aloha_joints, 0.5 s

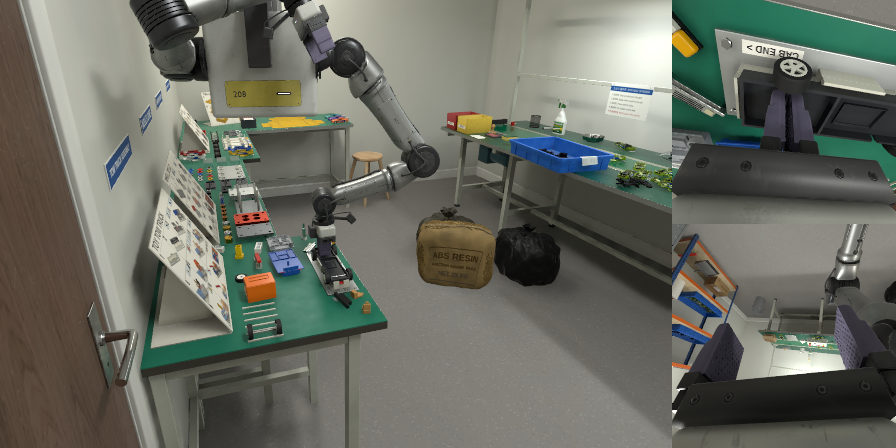R joints 103 -10 -64 122 88 -92 32, 207 166 647, 16 43 -89, -95 -16 -25, 94. L joints 2 42 -83 117 8 -75 7, 90 159 39, -2 0 -100, 97 25 -2, 4. Torso joints 567. Base. Camera 1332 155 674, -92 3 -40, 4 100 -1
[0.028, 0.738, -1.446, 2.037, 0.133, -1.305, 0.121, 0.04, 1.790, -0.174, -1.120, 2.132, 1.544, -1.598, 0.554, 1.00, 0.567, 0.000, 0.000, 0.000]

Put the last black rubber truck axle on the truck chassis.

[0.029, 0.743, -1.445, 2.058, 0.135, -1.321, 0.121, 0.13, 1.790, -0.174, -1.120, 2.132, 1.544, -1.598, 0.554, 1.00, 0.567, 0.000, 0.000, 0.000]
